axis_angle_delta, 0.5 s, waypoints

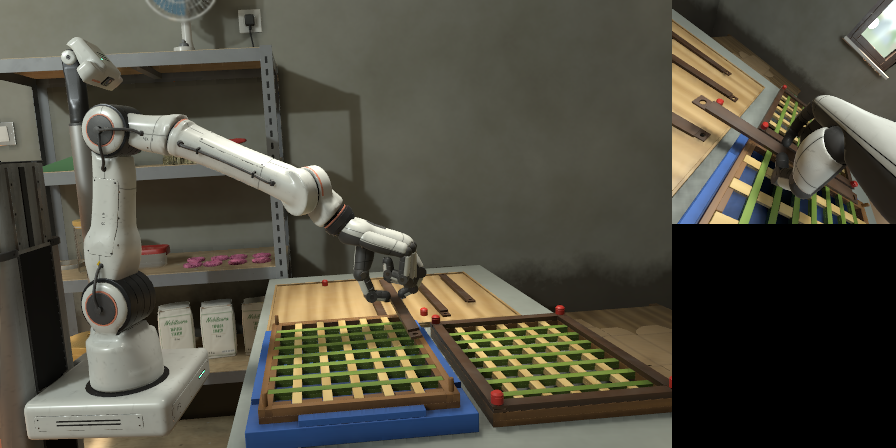R 645 -33 860, 14 2 -99, 98 11 14, 4, tips 25 48 155, 26 83 157, 9 64 89, -14 61 79, -31 59 72. Base. Camera 593 -1077 1171, -6 99 -14, 100 5 -6

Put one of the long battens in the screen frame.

position: 3.2 -9.6 -0.7; rotation: -0.25 -0.97 0.04 1.9; gripper: 0.0; thumb: 0.1 0.7 -0.3; index: 0.1 -0.6 -0.3; middle: 0.0 0.0 0.1; ring: 0.0 0.0 0.0; little: 0.1 0.0 0.1
base: 0.0 0.0 0.0
